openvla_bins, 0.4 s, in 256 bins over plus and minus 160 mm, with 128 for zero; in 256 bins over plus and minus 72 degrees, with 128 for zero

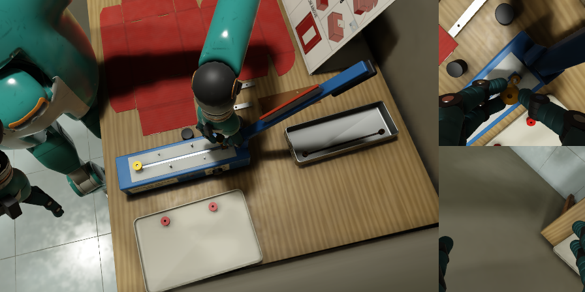R -335 146 543, -19 70 69, 54 -51 67, 126, tips 0 -75 146, 12 74 147, -12 74 147. L 4 -18 756, 5 35 94, 84 49 -23, 10, tips 0 14 144, 12 -13 146, -12 -13 146. Base. Camera 829, -5 -34 -94

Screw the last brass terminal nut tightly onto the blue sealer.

128 128 128 128 128 128 255 128 128 128 128 128 128 128 128 128 129 132 126 128 128 128 0 128 128 128 128 128 128 128 128 128 128 128 128
